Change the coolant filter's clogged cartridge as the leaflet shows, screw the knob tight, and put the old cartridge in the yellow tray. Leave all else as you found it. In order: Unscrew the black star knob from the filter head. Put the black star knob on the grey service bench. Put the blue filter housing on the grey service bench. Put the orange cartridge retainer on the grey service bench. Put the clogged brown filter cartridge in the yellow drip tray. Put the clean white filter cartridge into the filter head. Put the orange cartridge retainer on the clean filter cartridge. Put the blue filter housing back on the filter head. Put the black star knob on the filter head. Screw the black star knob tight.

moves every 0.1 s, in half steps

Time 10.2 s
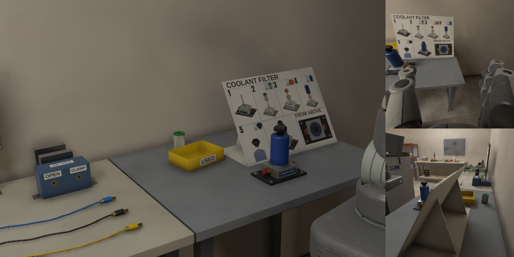C519 R656599568464533587592500538152t500408676i530590678m500590678r470590678e621503478

Rt500501500i500499500m500499500r500499500
R491498502496500501500t500509500i500491500m500491500r500491500
R480496503491502502500t500512500i500488500m500488500r500488500
R459494506482504503500t500511499i500489499m500489499r500489499
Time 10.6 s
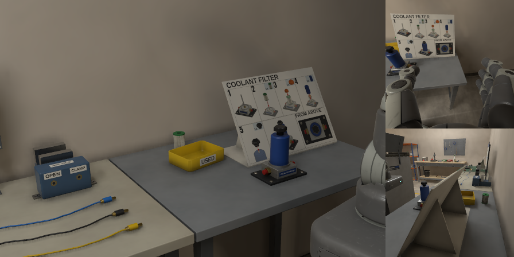C519 R652598568465537586593503537139t500417677i530580679m500580679r470580679e618502476

R439490512471508505500t500508499i500490499m500490499r500490499
R427488513465510504500t500507500i500489500m500489500r500489500
R424488513464512505500t500507500i500488500m500488500r500488500
R427488513464514505500t500507500i500488500m500488500r500488500
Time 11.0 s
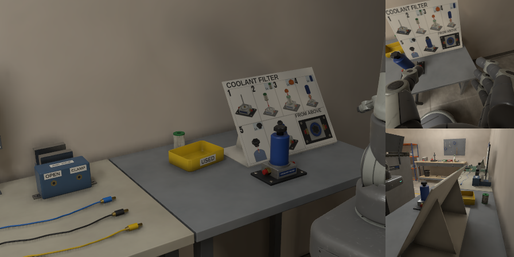C519 R636597571469557576595516527118t500425676i530567678m500567678r470567678e602501464

R428488515465514504500t500507499i500488500m500488500r500488500e437506458
R430488514467512503500t500508499i500488500m500488500r500488500
R430490514468514502500t500508499i500488500m500488500r500488500
R428490515470516503500t500509500i500488500m500488500r500488500
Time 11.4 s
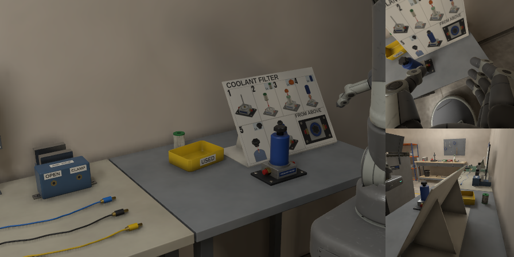C519 R621595574475574563597523512095t500434676i530553678m500553678r470553678e590502456

R428490515468516502500t500510500i500488500m500488500r500488500
R428488515467516500500t500511500i500488500m500488500r500488500
R424490516466518501500t500511500i500495500m500495500r500495500
R419490517466522501500t500511500i500495500m500495500r500495500e488500527
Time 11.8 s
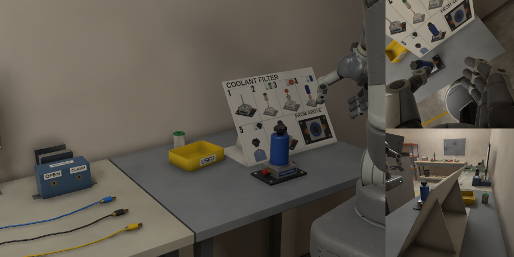C519 R604593577482588545597524492073t500445676i530542678m500542678r470542678e585503456

R416490519466524498500t500512500i500497500m500497500r500497500
R416490519465522497500t500512500
R422492517466520496500t500504500i500497500m500497500r500497500
R437492513474518495500t500501500i500499500m500499500r500499500
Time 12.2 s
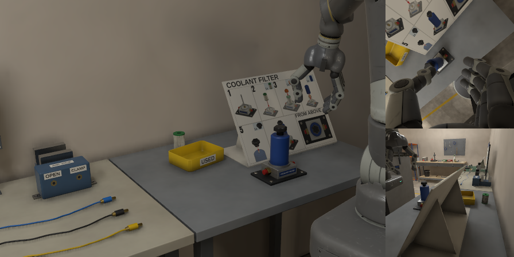C519 R586591580491597523594516471060t500455676i530538678m500538678r470538678e590501467

R446494511479516496500t500503500i500498500m500498500r500498500
R450494511482514496500t500512498i500494499m500494499r500494499
R453494511482514496500t500504500i500501500m500501500r500501500
R451496512482514493500i500502500m500502500r500502500
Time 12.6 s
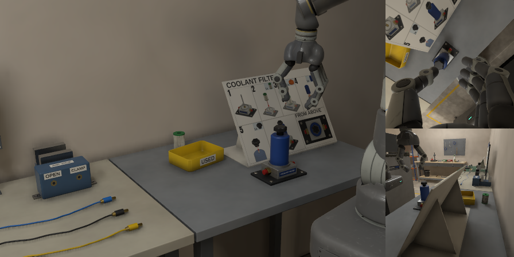C519 R575589582496600509590507458051t500461675i530536678m500536678r470536678e607502482

R450498511482514493500e563528598
R462512509486510495500e537526578
R479522506492506496500e515516546
R491518502
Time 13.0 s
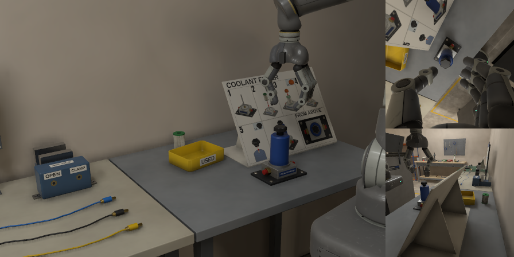C519 R568592584500600500587500451056t500459676i530538678m500538678r470538678e617507498

hold
hold
hold
hold
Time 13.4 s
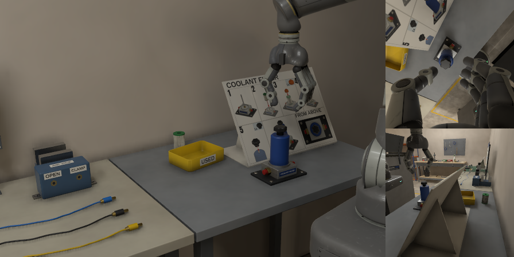C519 R568593584500600500587500452056t500459676i530538678m500539678r470539678e617507499

R486506498
R476516498
R479536499
R486554498
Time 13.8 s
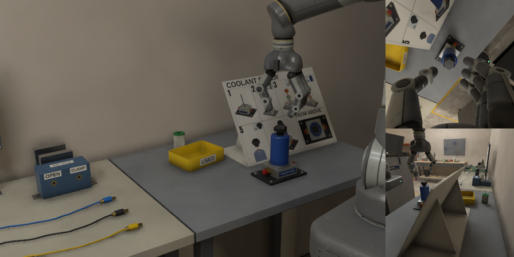C519 R564599583501600500588500452056t500459676i530539678m500539678r470539678e616508502

R494562499e513512523
R497560500t500504500i500496500m500496500r500496500
R500548500t500506499i500497500m500497500r500497500
R500534500t500503500
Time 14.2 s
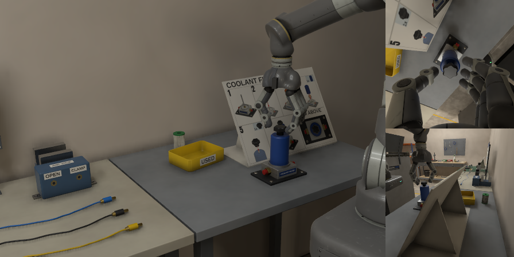C519 R564611583501600500588500452050t500463675i530536678m500536678r470536678e618511507

R500518500t500505500i500495500m500495500r500495500
Rt500508500i500491500m500491500r500491500
Rt500511500i500488500m500488500r500488500
Rt500502500i500499500m500499500r500499500
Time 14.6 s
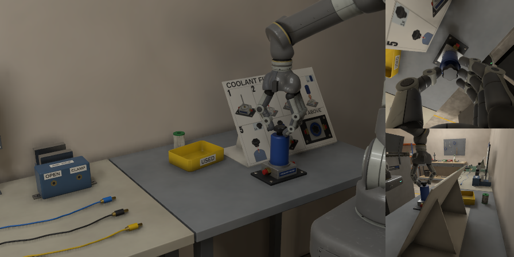C519 R564612583500600500587500452036t500470676i530527678m500530679r470527678e618511507

Rt500506498i500499499m500497499r500499499
Rt500514495i500496498m500492497r500496498
Rt500522492i500490497m500488496r500490497
Rt500519492m500488496
Rt500521493i500491498m500483496r500491498
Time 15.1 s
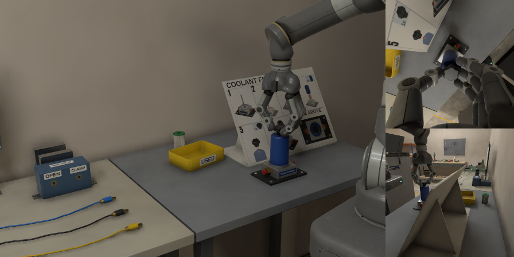C519 R563612584500600500588500452034t500474674i530521675m500531678r470521675e618511508

Rt500520493m500481496
R502498499500492500500m500480495
R500498497498462501500t500520493i500497500m500479495r500497500
R502498496498430501500t500521493e525508509
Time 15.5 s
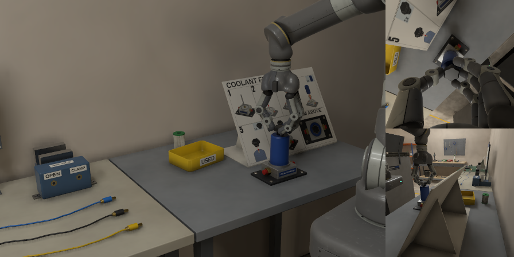C519 R563612584501600500593499464034t500475674i530515674m500532678r470515674e619512509

R503498498500410500500i500498500m500478495r500498500
R505500496500402500500t500521492i500498500m500477494r500498500e530514512
R506500498500398500500t500520492i500499500r500499500
R507500500500398500500t500517493i500501500m500478494r500501500e533518517
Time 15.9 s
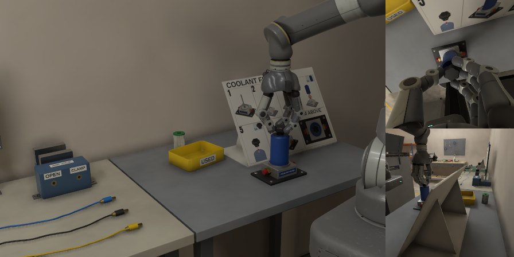C519 R563612583500600500594499535033t500475675i530513675m500532679r470513675e625514511

R506500501500398500500t500516495m500480495
R507500502498396501500t500514495i500503501r500503501e533522520
R505500504498396501500
R505500504500398500500m500481495e529524521
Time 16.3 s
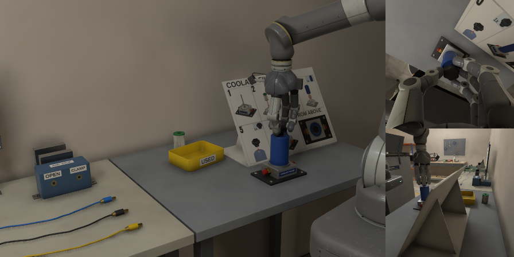C519 R563612582500600500540500592034t500474675i530515675m500531679r470515675e632518515

R504500505500400500500m500482495
R505500506499400498500e523524520
R503500508500400500500t500516494e520522520
R502500506500402500500t500517494e519520518
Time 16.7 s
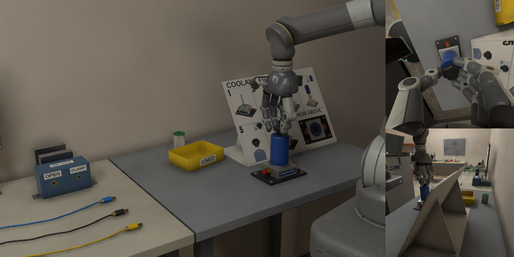C519 R564612582500600500465500594034t500473676i530516675m500530679r470516675e637523519

R502500506502402499500t500518493i500499499m500482495r500499499
R500500507502402499500t500519493e515520516
R500500507500402500500i500499500r500499500e517528522
R499500508500402500500m500481495e518530524
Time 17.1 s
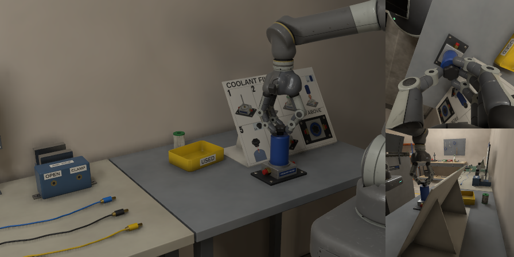C519 R565612582500600500410500545034t500474675i530515675m500531679r470515675e641528522

R498500507500402500500t500520493i500499500r500499500
R498500507502402499500e508518517
R495500506502402499500t500519494
R495500506499400498500t500518494i500501500m500481495r500501500e503516513
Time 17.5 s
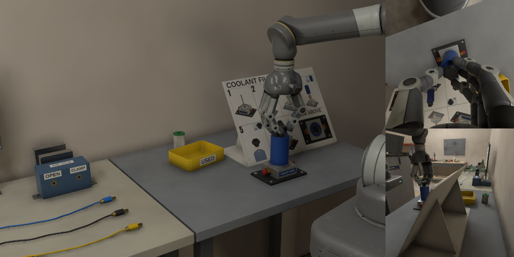C519 R565612583500600500404500471034t500474675i530514675m500531679r470514675e644532525

R494500505499400498500t500517494m500481495e503516513
R492500503502402499500t500515495i500502501m500482495e503512510
R494500502502404499500r500501501e503510510
R494500502500406500500
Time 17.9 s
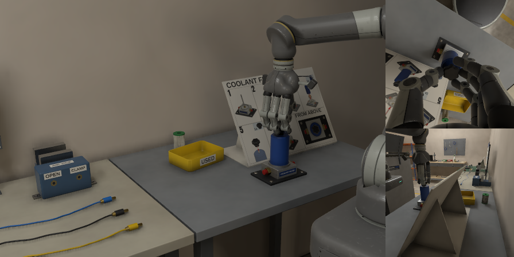C519 R565612584500600500450500413034t500474676i530516675m500531679r470515675e646535527

R493500500500412500500
R494500499502422499500t500510497m500487497e500508507
R494500499502454499500t500503499m500496499
R496500498500486500500t500499500i500501500m500501500r500501500
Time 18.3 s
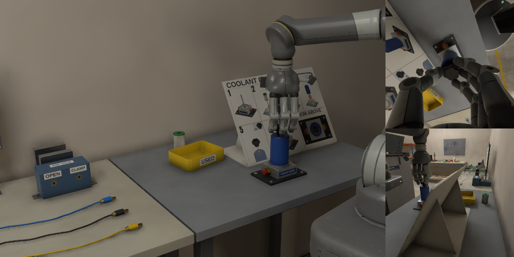C519 R564612584500600500501500400035t500474676i530516676m500532679r470516676e646536529

Rt500498500i500503500m500502500r500502500
R496502498500502500500t500497500i500504500m500503500r500504500
R497500500500504500500t500496500i500506500m500504500r500506500
R500500500500514500500t500489499i500515501m500508499r500515501
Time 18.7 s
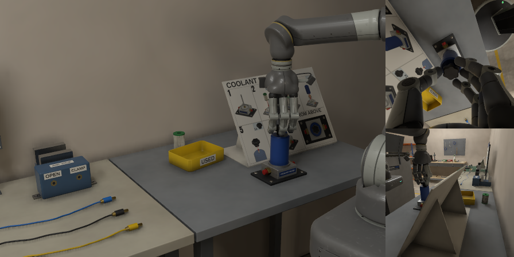C519 R564612584500600500500500400041t500470676i530520676m500535679r470519676e646536529

R502500499500542500500t500490500i500515502m500504499r500515502
R502500499501570502500t500493500i500512502m500500499r500512502
R502500499501586502500i500506501r500507501e476456468
R502500499500594500500i500503501m500497500e464442460
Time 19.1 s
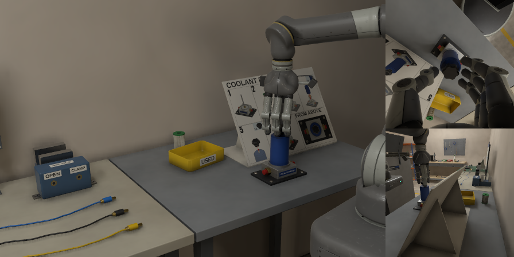C519 R564612584500600500454500411053t500462676i530534678m500538678r470534678e643532525

R500498500500598500500
R503498500500598500500
R503500500501596502500
R498498497501596502500e488484484
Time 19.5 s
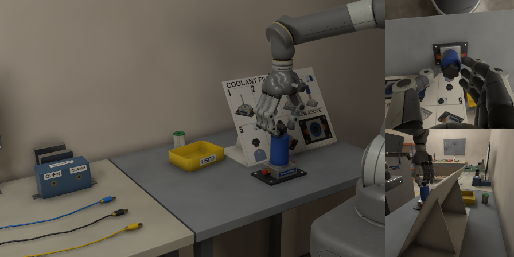C519 R564612584500600500406500467051t500462676i530536678m500536678r470536678e638524520

R500500497498596501500
R502500499500596500500
R499500498500598500500e482480483
R498498497501598502500
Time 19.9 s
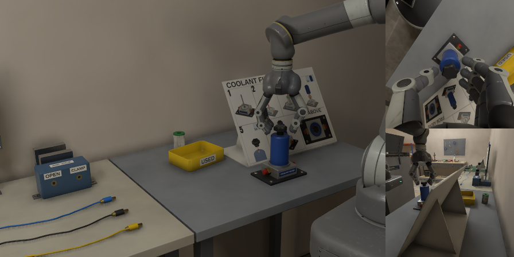C519 R564612583501600500409501541051t500462676i530536678m500536678r470536678e633520517

R500500500501600502500
R500500500501602502500e477482483
R499498498500600500500
R499500498500600500500
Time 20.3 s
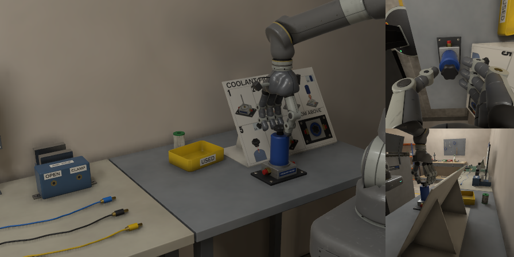C519 R564612583501600500465500594051t500462676i530536678m500536678r470536678e628516512

R497500500501602502500e474484482
R497500500501602502500
R500500500501600502500
R498498501501600502500e475486484
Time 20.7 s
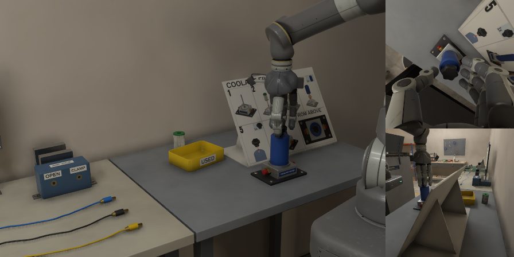C519 R564612583500600500542500591051t500462676i530536678m500536678r470536678e621512508

R500498500500600500500
R501500502500602500500
R498500501501602502500e479492489
R497500500501600502500
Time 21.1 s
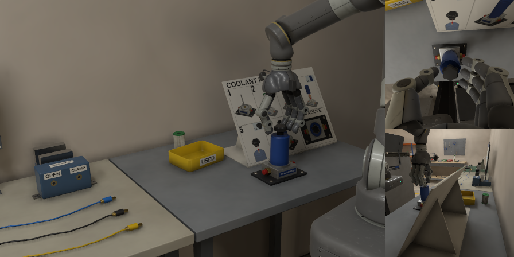C519 R563612583500600500594500533051t500462676i530536678m500536678r470536678e615510506

R501500502500600500500t500501500i500499500m500499500
R500500500500596500500t500509500i500490500m500490500r500491500e481494492
R500500500500586500500t500512500i500488500m500488500r500488500
R501498502502558499500t500504499i500498499m500498499r500498499
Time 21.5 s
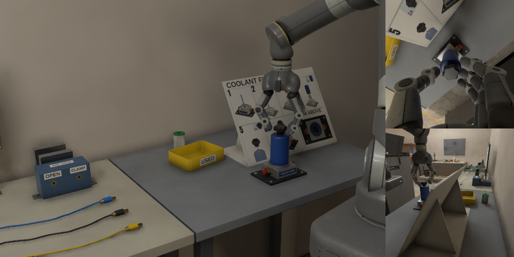C519 R564612583500600500592500461040t500467676i530529678m500530679r470530678e611508504

R498498501500524500500t500509497i500497498m500496498r500497499
Rt500516494i500495497m500491497r500495498
Rt500520492i500490497m500487496r500491497
Rr500492498
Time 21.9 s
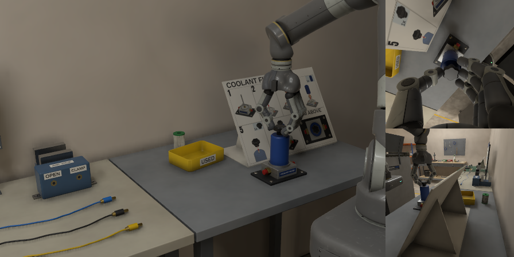C519 R563612584500600500587500451034t500474674i530523676m500531678r470524676e610508504

Rt500520493i500492499m500483496r500492498
R503498498500498500500t500519494m500482496
R503498498501474502500i500496500m500481496
R502500496500442500500t500519493i500497499m500480495r500497500e514502502
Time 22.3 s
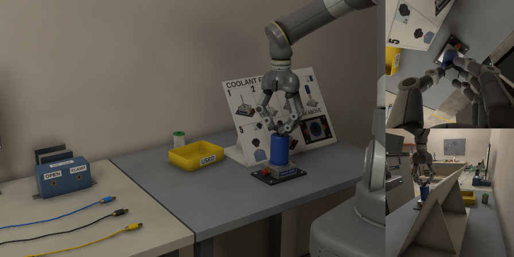C519 R563612584500600500591500459034t500475674i530516675m500532678r470517674e610508504

R503500498500418500500t500519493i500497500m500479495r500497500
R503500498500402500500t500518494i500499500r500499501e522506506
R505500496500396500500t500515495i500501501m500481496r500501501
R507500500500396500500t500513496i500502501m500483496r500502501e527508509
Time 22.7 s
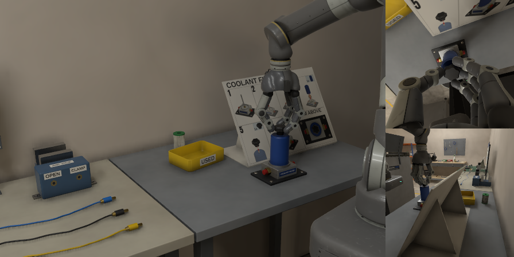C519 R563612583500600500596500528034t500475675i530514675m500532679r470515675e614510506

R506500501500398500500t500510497i500504501m500485497r500504501
R507500502500398500500t500509497i500504501m500486497r500504501
R505502504500396500500t500507498i500504501m500488497r500504501e531514517
R505502504500396500500i500503501m500487497r500503501
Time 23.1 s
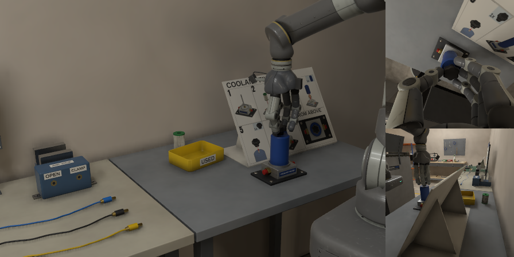C519 R563612582500600500548500588034t500473675i530518676m500531679r470519676e620512508

R505502504500396500500t500510497i500501500r500501500e533518520
R502502503499396498500t500512496m500487497r500499500
R504502505499396498500t500513496i500499500e533520523
R502502506500396500500i500499500
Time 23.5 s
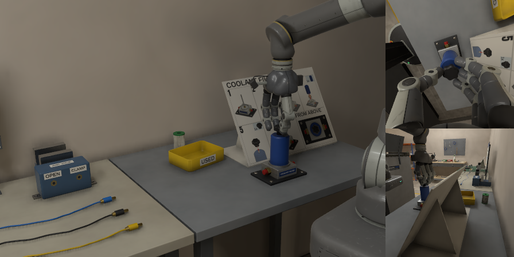C519 R564612582500600500481500598034t500473675i530519676m500530679r470520676e627515512

R502502506500396500500t500514496
R502502506500396500500t500513496e529522521
R499502506500396500500t500512496
R499502506502398499500e525524523
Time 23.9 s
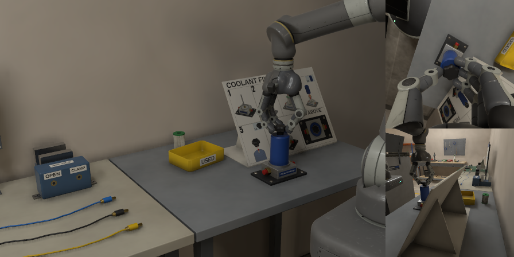C519 R564612582500600500412500547034t500473675i530518676m500530679r470519676e633519516

R498502507502400499500t500511497i500501500m500488497r500501500
R498502507500402500500
R496502505500402500500e517522519
R496502505500400500500
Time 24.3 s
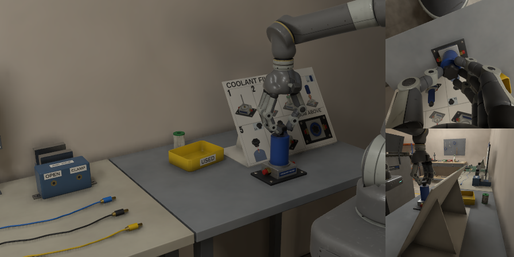C519 R565611583500600500404500473034t500473675i530519676m500530679r470520676e638524520

R496502505500400500500
R495502504500400500500t500512496i500499500m500487497r500499500e516526521
R495502504502402499500e524536527
R494502502500402500500e528546534
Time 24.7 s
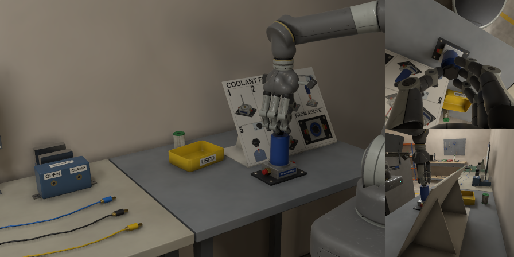C519 R565611583500600500448500414034t500473675i530518676m500531679r470519676e642530524

R496502501500406500500e519538528
R496502501500420500500t500508498m500491498
R494500499502456499500t500502500m500497500
R497502500502486499500t500499500i500501500m500501500r500501500
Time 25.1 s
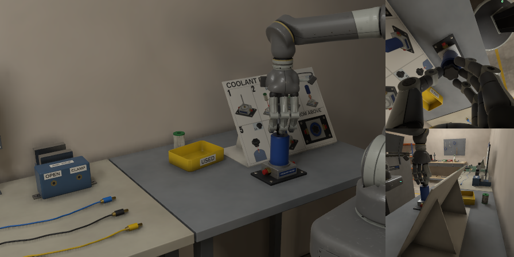C519 R564611584500600500500500400035t500473675i530518676m500531679r470519676e645534527

R497502500t500498500i500503500m500502500r500503500
R497502500500500500500t500496500i500505500m500503500r500504500
R500500500500504500500t500495500i500507501m500504500r500507501
R500500500500514500500t500490500i500513501m500507499r500513501
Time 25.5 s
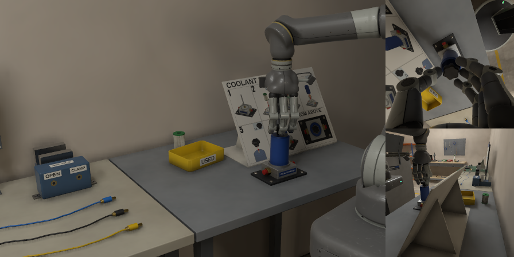C519 R564612584500600500500500400042t500469676i530522676m500534679r470523676e645534527

R502500499500542500500t500493500i500513501m500503499r500512501e501500502
R502500499500570500500t500495500i500510501m500500499r500509501e497490492
R502500499500586500500r500505501e473454468
R500498500500594500500t500499500e461444459
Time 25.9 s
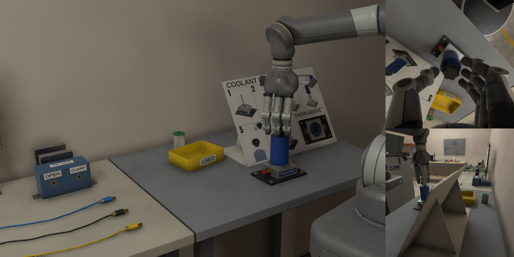C519 R564612584500600500454500411051t500463676i530535677m500537678r470534678e642530524

R499496498501596502500
R503500500501596502500i500501500
R503500500501596502500
R499500498500596500500e483482485
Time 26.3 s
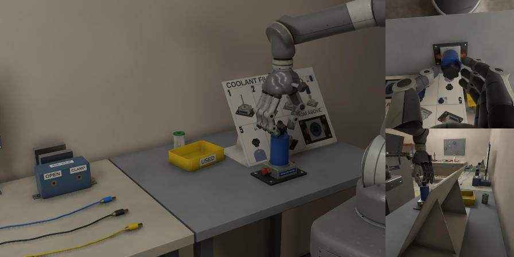C519 R564612584500600501406500467051t500462676i530535678m500537678r470535678e636523518

R499500496500598500500
R500500497501600502500
R500498497501602502500e481482482
R499498498500602503500
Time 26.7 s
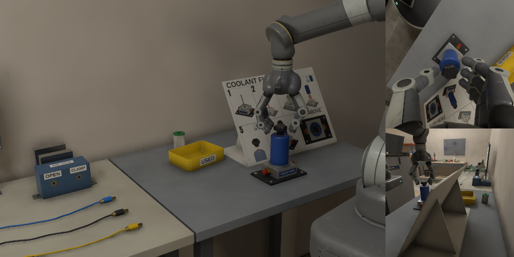C519 R564612583501600501410500543051t500462676i530536678m500537678r470536678e631518515

R500500500498600501500
R500500500500600500500e472480484
R497500500501602502500
R500500500501600502500
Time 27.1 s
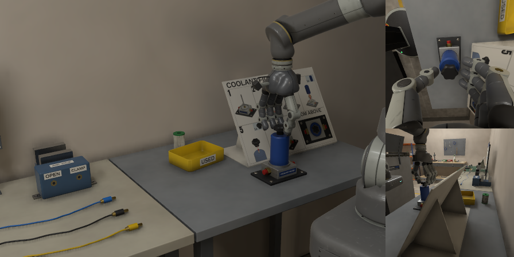C519 R564612583500600500467500595051t500462676i530536678m500537678r470536678e625514511

R499500498500600500500e472486484
R497500500500602500500
R500500500501602502500
R500498500501600502500e476488485
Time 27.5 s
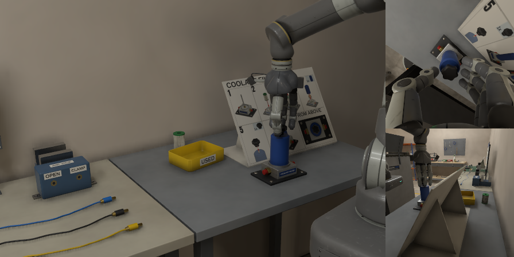C519 R564612583500600500544500590051t500462676i530536678m500537678r470536678e618511507

R498498501500600500500
R500500503500602500500
R498500501500602500500e480494487
R499500498501600502500
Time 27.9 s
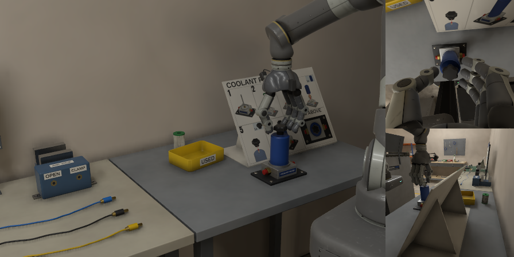C519 R563612583500600500595500531051t500462676i530536678m500537678r470536678e613509505

R500500500501600502500t500501500i500499500m500498500r500498500
R500498503502594499500t500510500i500491500m500490500r500490500e485496494
R501500502500584500500t500511500i500489500m500488500r500489500
R501500502500556500500t500501500i500500501m500499500r500499500
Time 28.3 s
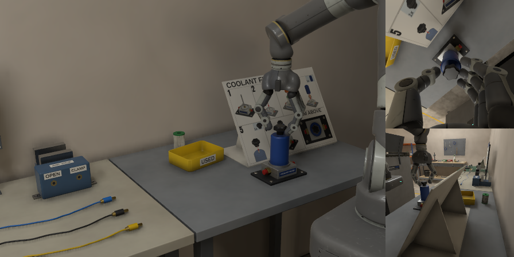C519 R564612584500600500592500460039t500468676i530530678m500531678r470529678e610508503

R500500500500522500500t500504499i500501500m500498499r500500499
Rt500512495i500497498m500494497r500497498
R500500500t500522492i500490497m500488496r500490497
Rt500519493
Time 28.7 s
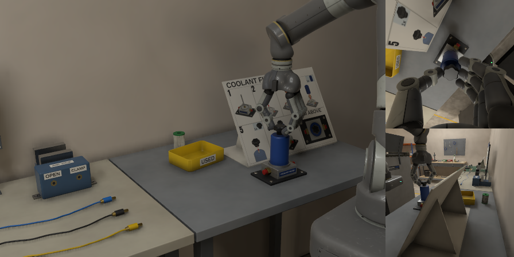C519 R563612584500600500587500452034t500473674i530526676m500531678r470525676e609508503

Rt500520493i500490498m500484496r500490498
R503498498500496500500m500482496r500493499
R503498498500472500500t500519493i500494499m500480496r500494499
R503498498500440500500
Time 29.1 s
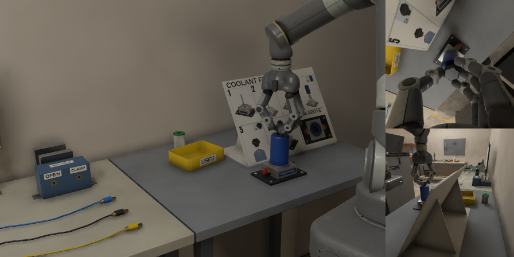C519 R563612584500600500592500460033t500475674i530517675m500532678r470515675e609508503

R503498498500416500500t500519494e519502505
R503498498500402500500t500517494
R504500499500396500500t500515495i500501501m500482495r500501501
R504500499500396500500t500513496i500503501m500484496r500502501e523506507
